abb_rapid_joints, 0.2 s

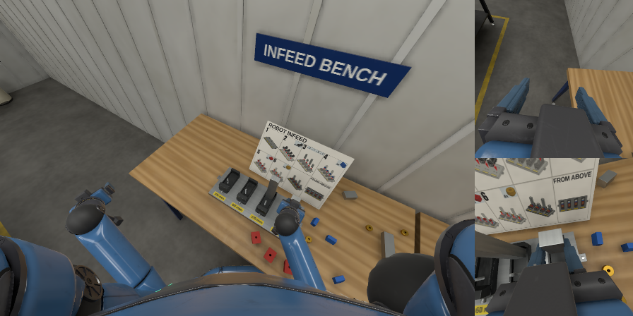R joints -15 -26 126 -35 -71 52, 400 -255 117, 58 -40 -71, -57 -82 0, 38. L joints 43 -10 138 0 -75 4, 393 507 265, 58 55 -60, 71 -70 5, 94. Torso joints 783. Base. Camera 105 -2 851, 61 -2 -80, -3 -100 0
T_ROB_R: MoveAbsJ [-14.8,-25.6,126.1,-34.7,-71.0,52.2], vmax, fine, tool0;
T_ROB_R: g_MoveTo 37.7;
T_ROB_L: MoveAbsJ [43.0,-9.7,137.6,-0.1,-74.6,3.8], vmax, fine, tool0;
T_ROB_L: g_MoveTo 94.0;
Set_torso [782.6];
Set_base [0.0,0.0,0.0];

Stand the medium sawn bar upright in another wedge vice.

T_ROB_R: MoveAbsJ [-14.2,-25.4,125.1,-34.7,-69.9,52.2], vmax, fine, tool0;
T_ROB_R: g_MoveTo 0.0;
T_ROB_L: MoveAbsJ [43.1,-9.7,137.6,0.0,-74.6,3.7], vmax, fine, tool0;
Set_base [0.0,-0.1,0.0];
